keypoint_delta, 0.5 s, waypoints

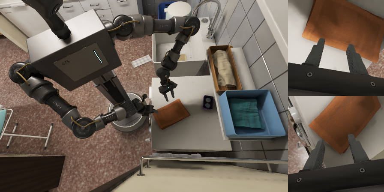R -44 933 273, 51 86 3, 86 -51 -6, 47. L 83 938 382, 23 83 -51, -84 -9 -53, 44. Base. Camera 1042, -11 91 40, 99 12 0

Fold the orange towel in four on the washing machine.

R506495491485505492496506505 L495499494494505502510493493
